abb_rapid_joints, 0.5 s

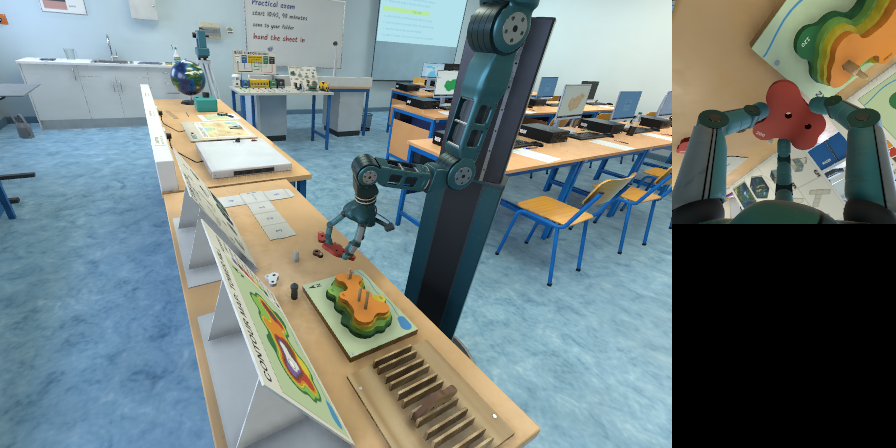R joints 42 -2 102 -12 -110 -28, 320 -226 888, 40 -21 -89, 87 -21 44, 55, tips 0 -29 152, 36 21 152, -31 18 152. Torso joints 823. Base. Camera 1022 148 1407, -76 -43 -49, -53 85 7
MoveAbsJ [42.4,-2.3,102.1,-11.8,-109.8,-28.4], vmax, fine, tool0;
g_MoveTo 55.2;
Set_thumb [0.0,-29.2,152.1];
Set_index [36.5,21.1,152.3];
Set_middle [-31.5,18.2,151.8];
Set_torso [822.9];
Set_base [0.0,0.0,0.0];

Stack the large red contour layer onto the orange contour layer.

MoveAbsJ [34.1,3.5,104.1,12.9,-110.1,26.2], vmax, fine, tool0;
g_MoveTo 40.2;
Set_thumb [0.0,-24.5,150.0];
Set_index [26.5,17.0,150.3];
Set_middle [-22.5,15.2,149.8];
